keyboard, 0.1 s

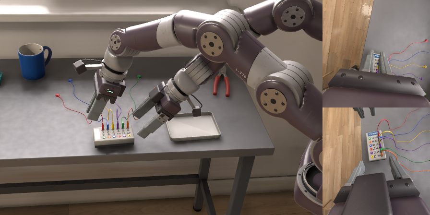R -5 815 976, -66 74 -13, -19 0 98, 74. L -132 766 951, -37 93 -8, -19 1 98, 17. Camera 872, 4 61 79, 100 -6 0

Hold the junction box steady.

R> a8 f9 x4 L> a2 f8 w4 q1
